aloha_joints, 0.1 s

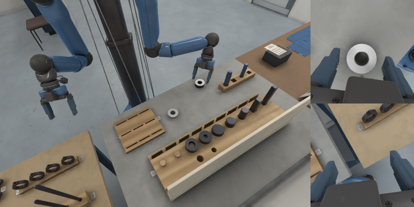R joints 11 -12 142 6 -100 -9, 416 -261 205, 50 0 -87, 0 -100 0, 94. L joints 78 -9 111 23 -112 -111, 212 447 49, 31 -26 -91, -64 -77 0, 76. Torso joints 781. Base. Camera 886 148 760, -62 0 -79, 15 98 -11
[1.359, -0.160, 1.945, 0.399, -1.963, -1.936, 0.81, 0.200, -0.207, 2.476, 0.101, -1.753, -0.155, 1.00, 0.781, 0.000, 0.000, 0.000]

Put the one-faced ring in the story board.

[1.356, -0.161, 1.942, 0.396, -1.958, -1.935, 0.81, 0.200, -0.207, 2.476, 0.101, -1.753, -0.154, 1.00, 0.781, 0.000, 0.000, 0.000]
